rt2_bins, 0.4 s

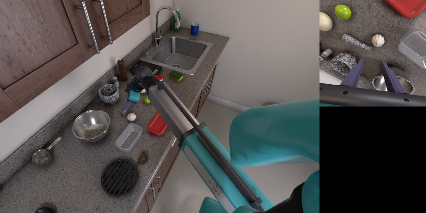R 397 757 153, -4 48 -88, -89 -41 -18, 56. Camera -113 264 875, 59 33 -74, 47 -88 -2

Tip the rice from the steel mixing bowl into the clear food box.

0 85 187 119 122 166 90 144
